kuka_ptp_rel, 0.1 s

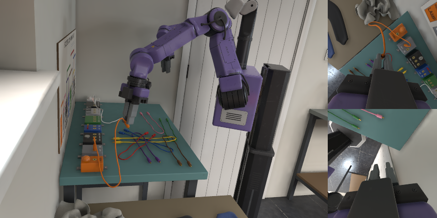R joints 166 20 22 103 118 99 117, 438 -238 1079, -12 -18 -98, 87 -49 -1, 21. L joints 161 -12 -37 116 34 -54 37, 420 451 1005, 9 19 -98, 92 -40 0, 10. Torso joints 686. Base. Camera 138 1305 1349, 17 -94 -31, -97 -22 11

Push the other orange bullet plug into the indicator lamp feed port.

L: PTP_REL {A1 -1.95, A2 -0.25, A3 1.00, A4 0.45, A5 -1.48, A6 8.23, A7 -3.31}
L: GRIP(1.3)
